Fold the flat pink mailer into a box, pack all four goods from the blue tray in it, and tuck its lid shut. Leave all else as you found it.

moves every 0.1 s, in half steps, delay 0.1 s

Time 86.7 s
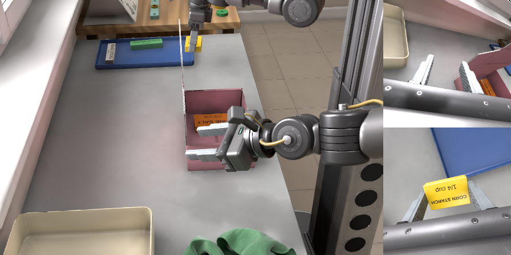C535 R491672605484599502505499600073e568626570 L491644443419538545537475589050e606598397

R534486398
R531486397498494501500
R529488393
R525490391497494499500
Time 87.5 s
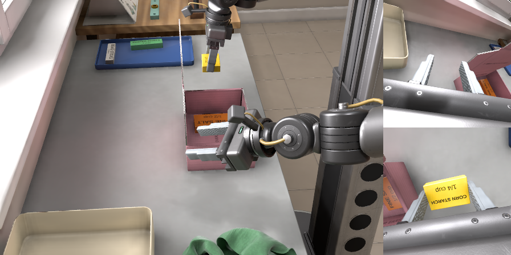C535 R503667561484599501499499600073e570621609 L491644443419538545537475589050e606598397

R498502389498496501500
R495502388
R495502388
R495500388499498498500
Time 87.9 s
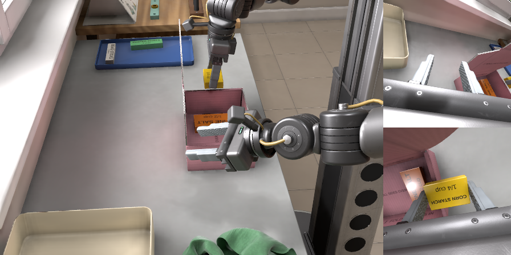C535 R503668539484599500497499600073e553626601 L491644443419538545537475589050e606598397

R497500396
R499500431
R499500471
hold
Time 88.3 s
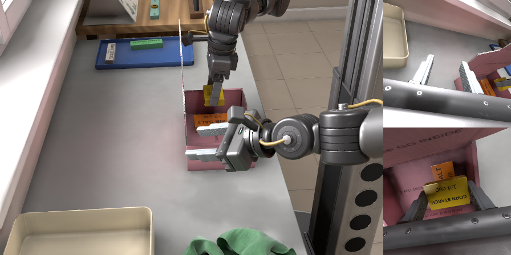C535 R503668522484599500496499600073e546628590 L491644442419538545537474589050e606598397

R499500503498498501500
R499500503
hold
R500510500
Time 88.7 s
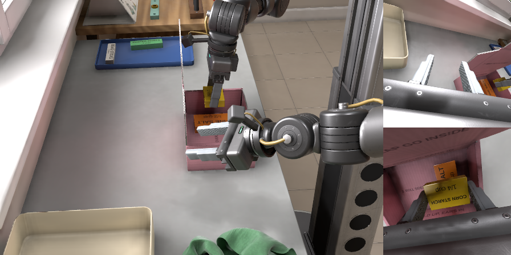C535 R503668522484599499495500600073e546628590 L491644443419538545537475589050e606598397

R500532500
R501548502
R503554501
R503548501
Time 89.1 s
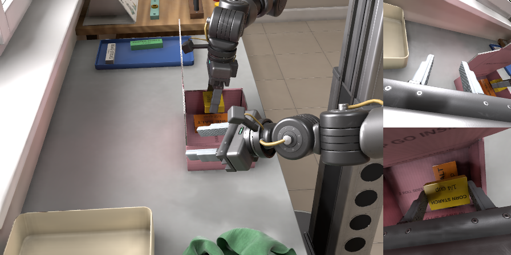C535 R503675522484599500495500600073e543627593 L491644443419538545537475589050e606598397

R501538502
R500526500
R502518499
R502510499499500498511
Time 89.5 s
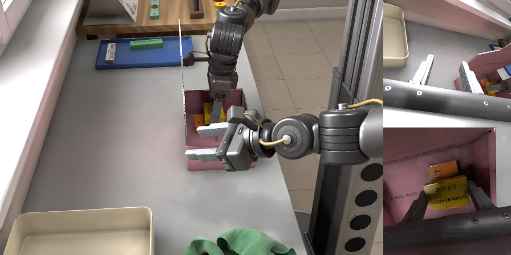C535 R503682522484599500495500600073e541627594 L491644443419538545537475589050e606598397

R500504500
hold
hold
R501476502
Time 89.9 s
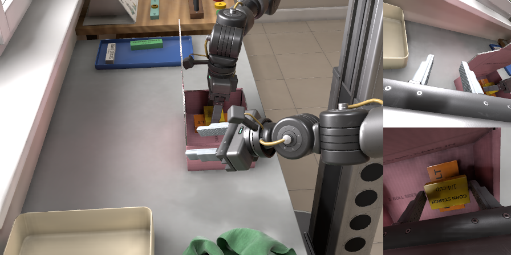C535 R503683522485599499495500600084e541627594 L491644443419538545537475589050e606598397

R501432506
R501412529498500501497
R501428564
R502458597501500502497
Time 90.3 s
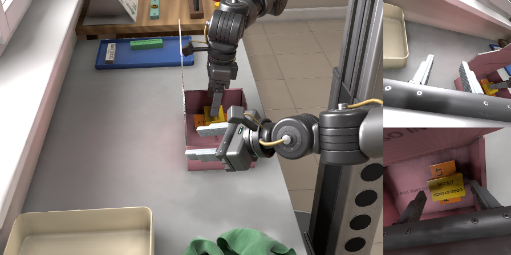C535 R503672524485599498495501600084e547627593 L491644443419538545537475589050e606598397

R502482615503498501497
R503496622503498501497
R502502620500498500497
R499502617500498500497
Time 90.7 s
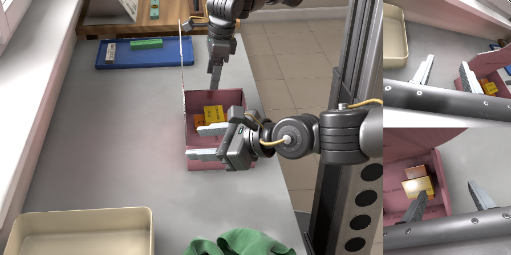C535 R504667545485599499494501600078e562624604 L491644443419538545537475589050e606598397

R493502618501498502497
R479502614504498503497
R462506616503498501497
R448508609503498501497
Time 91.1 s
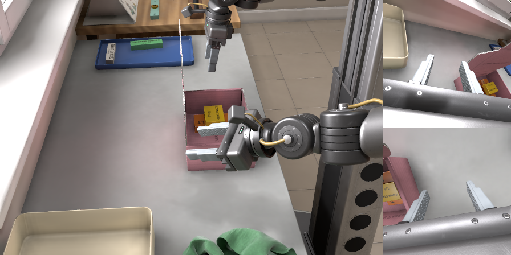C535 R502667568485599498492501600072e582620599 L491644443419538545537475589050e606598397

R438512603503498501497
R430514601503498501497
R429514599502498499497
R429512599502498499497
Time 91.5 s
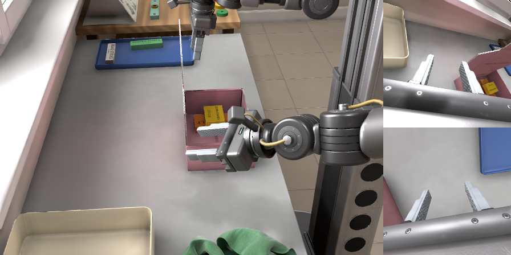C535 R489669591484599498490501600063e569626574 L491644442419538545537474589050e606598397

R431512598503498501497
R429512599501498502497
R428510597500498500497
R427510595502496499497
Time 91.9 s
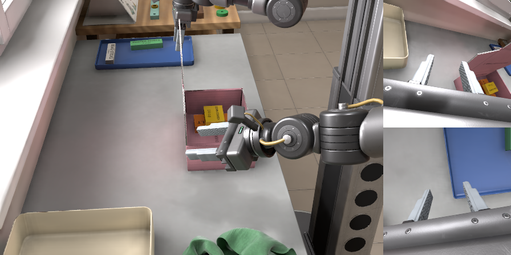C535 R477672608484599498489501599060e553628574 L491644443419538545537475589050e606598397

R428512597502496499497
R429512599501498502497
R430510596501498502497
R432520586501498502497
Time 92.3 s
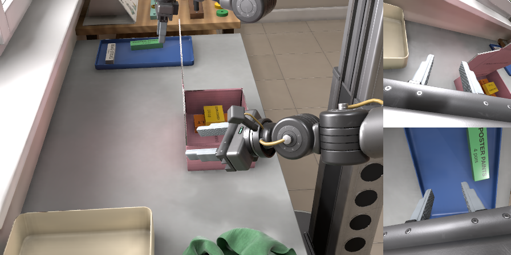C535 R461674630485599497487501599051e527626584 L491644443419538545537475589050e606598397

R436538573502498499497
R452540551502498499497
R475524526501500502497
R494508505501500502497
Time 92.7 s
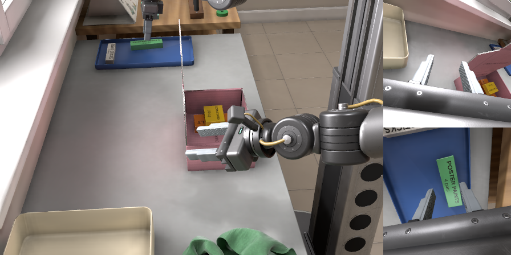C535 R450681643485599497485501599045e514621592 L491644443419538545537475589050e606598397

R501500497501500502497
hold
hold
R498520501502500499500
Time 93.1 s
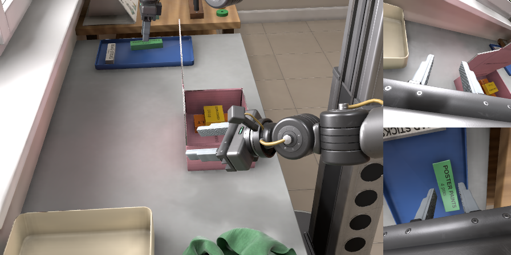C535 R450681643484599497485500599042e514621592 L491644443419538545537475589050e606598397

R500538500
R500538500
R500526500
R500512500500500500500
